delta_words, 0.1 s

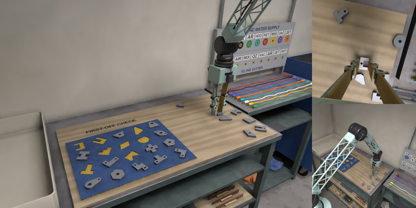R 329 583 1101, 0 100 0, 86 0 52, 35. Base. Camera 1485, 0 45 89, 100 0 0

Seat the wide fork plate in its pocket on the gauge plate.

R up 4 tipaway 0 close 8 B500500500
